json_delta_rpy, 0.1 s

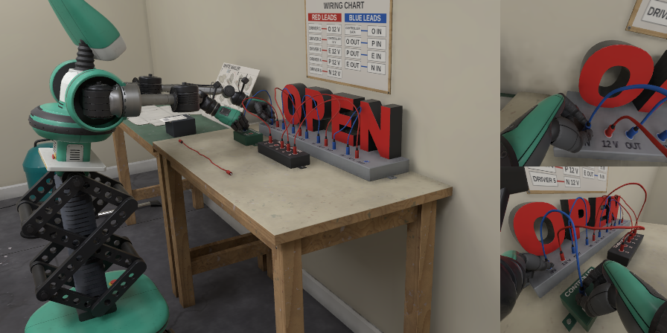R 680 38 55, 60 20 -77, 38 -92 6, 0, tips 17 39 123, 17 58 125, 7 45 63, -10 43 56, -22 42 51. L 813 42 61, 19 -69 -70, -96 -29 2, 1, tips 17 -34 124, 16 -55 124, 7 -45 63, -10 -43 56, -22 -42 51. Base. Camera -230 -1888 578, 41 86 -31, 89 -45 -6

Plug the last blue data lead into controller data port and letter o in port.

{"left": {"grip": 0.00}}
